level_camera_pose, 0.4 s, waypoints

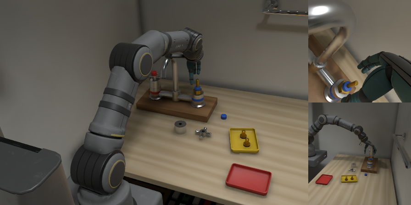R 98 605 1102, 0 100 -1, 30 1 95, 64, tips 12 1 105, 18 78 106, 3 77 105. Base. Camera 763, -4 54 84, 100 8 0
R525651525500600499530501595064t500500500i500500500m500500500 B500500500

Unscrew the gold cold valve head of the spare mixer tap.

R528651527500600500533500594064i500499500m500499500
